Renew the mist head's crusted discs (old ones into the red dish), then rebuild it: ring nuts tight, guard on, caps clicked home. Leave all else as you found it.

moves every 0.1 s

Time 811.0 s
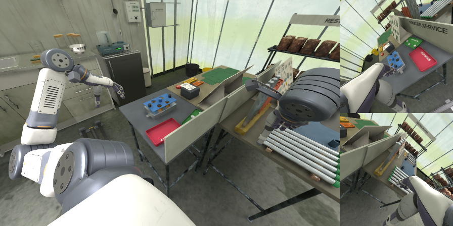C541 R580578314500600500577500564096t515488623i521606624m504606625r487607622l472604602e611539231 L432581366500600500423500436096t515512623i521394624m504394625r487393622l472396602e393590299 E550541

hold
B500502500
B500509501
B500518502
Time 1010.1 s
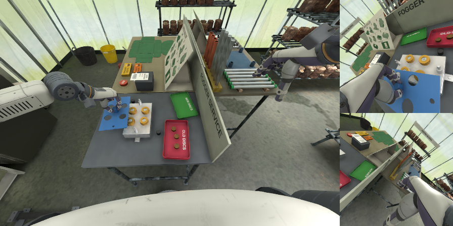C552 R577561325500600500491500600096t515488623i521606624m504606625r487607622l472604602e639548254 L437609343500600500437500422013t515469624i524443625m506440626r490460558l479460552e365551266 E494552

L555489501500502500500r500499499l500499499
L553497501
L538507501
L520511501m500512494r500498499l500499499
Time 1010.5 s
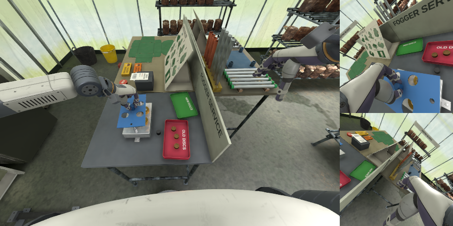C552 R577561325500600500491500600096t515488623i521606624m504606625r487607622l472604602e638548254 L457607343499600500436500423013t515469624i524443626m506440626r490459557l478459551e373549280 E494552

L507509500
hold
hold
hold
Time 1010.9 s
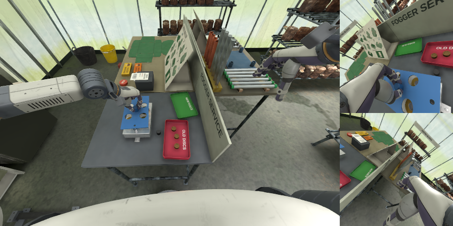C552 R577561325500600500491500600096t515488623i521606624m504606625r487607622l472604602e639548254 L460609343500600500436500423013t515469624i524443626m507440626r490457556l478458551e374551281 E494552

L500500500500504500500
L500501500500506500500
L500502500500505500500
L500504500
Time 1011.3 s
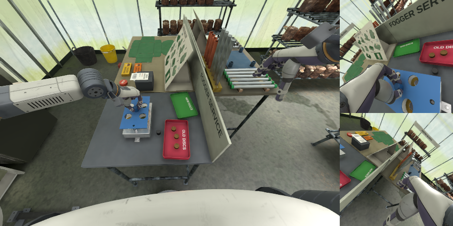C552 R577561325500600500491500600096t515488623i521606624m504606625r487607622l472604602e639548254 L460610343500600500432500427013t515469624i524443626m507440626r490457556l478458551e374551281 E494552

L500505500
L500505500
L500505500
L500506500
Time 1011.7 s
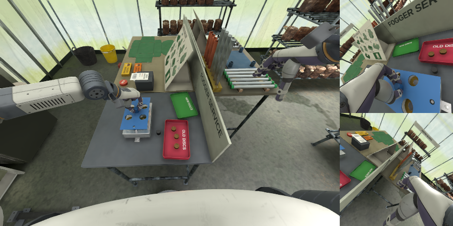C552 R577561325500600500491500600096t515488623i521606624m504606625r487607622l472604602e639548254 L460612343500600500431500427013t515469624i524443626m507440626r490457556l478458551e374552281 E494552

L500506500
L500506500
L500505500
L500504500
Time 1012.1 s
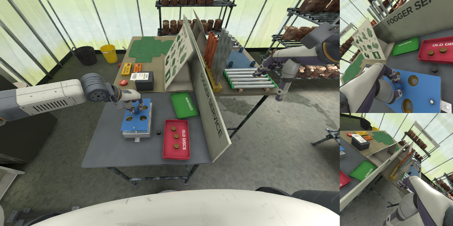C552 R577561325500600500491500600096t515488623i521606624m504606625r487607622l472604602e639548254 L460614343500600500432500427013t515469624i524443626m507440626r490457556l478458551e374553281 E494552

hold
hold
hold
L500501500t501488497i499505498m499506498
Lt500501500i500501500m500501500
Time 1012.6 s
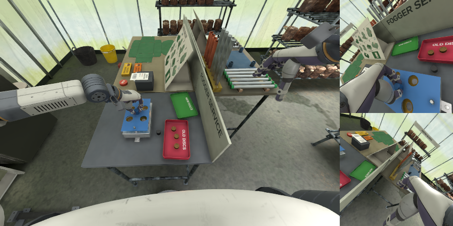C552 R577561325500600500491500600096t515488623i521606624m504606625r487607622l472604602e639548254 L460615343500600500432500427013t515469624i524443626m507440626r490457556l478458551e374553281 E494552

Lt500502500i500498500m500498500
Lt500504500i500496500m501496500
L499499500t500509499i500486499m500489499r500501502l500501501
L499496500t500510499i499485499m500488499r500503503l501502505
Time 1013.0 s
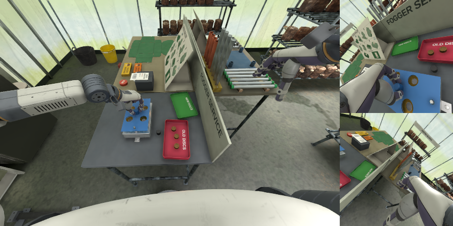C552 R577561325500600500491500600096t515488623i521606624m504606625r487607622l472604602e639548254 L459615343500600500432500427023t515475624i524438625m507435626r490458556l478459551e374553281 E494552

L500491500t500504500i499490500m500493500r500502506l500501504
L500487501t500499500m500498500r500501504l501502504
L495483511i500501500l500501504e501490502
Re500498498 L489482524500499500500r500500502l501501504e503489504
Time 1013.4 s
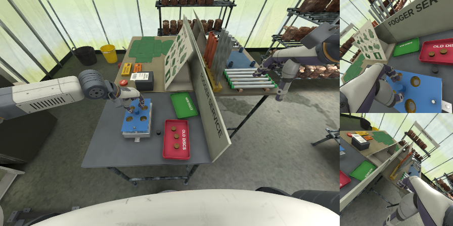C552 R577561325500600500491500600096t515488623i521606624m504606625r487607622l472604602e639548254 L459611345500600500432500427036t515478624i523428625m507428625r490460562l479461556e374551281 E494552

L484487537500498500500r500500502e506494508
L481495544500498500500m500501500r500500502e510499512
L480503547500497500500r500500502l500500501
L480511546500497500500r500500502
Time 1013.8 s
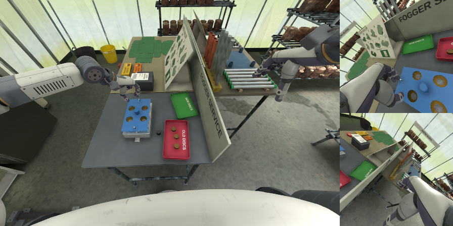C552 R577561325500600500491500600096t515488623i521606624m504606625r487607622l472604602e639548254 L452608361500600500434500425034t515478624i523429625m507429625r490460564l479461559e378550286 E494552

L481521543500497500500r500500502
L483530537501497500500
L487538529501497500500
L491541520501497500500e512518510
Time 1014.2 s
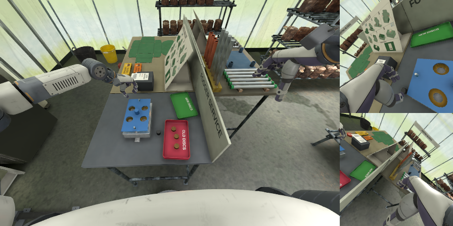C552 R577561325500600500491500600096t515488623i521606624m504606625r487607622l472604602e639548254 L445619377500600499437500422034t515478624i523429625m507429625r490460566l479461560e384557292 E494552

L495533510
L498523504501498500500
L500511501
hold
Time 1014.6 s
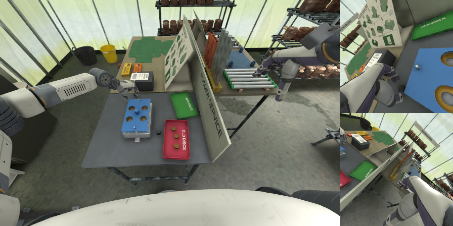C552 R577561325500600500491500600096t515488623i521606624m504606625r487607622l472604602e639548254 L444629380500600500439500421034t515478624i523429625m507429625r490460566l479461560e386562294 E494552

L500500500
hold
hold
L499505499t500496500i500504500m500505500
L499510498
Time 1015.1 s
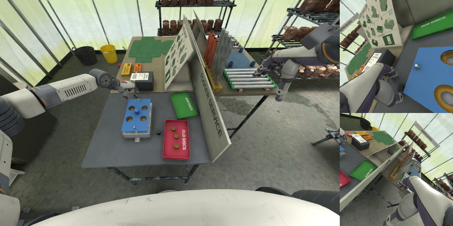C552 R577561325500600500491500600096t515488623i521606624m504606625r487607622l472604602e638548254 L444630379500600500439500421030t515476624i524431625m507431625r490460566l479461560e386562293 E494552

L499514498m500505500
L499512499t500497500i500504500m500505500
L500508500t500497500m500505500
Li500504500m500505500
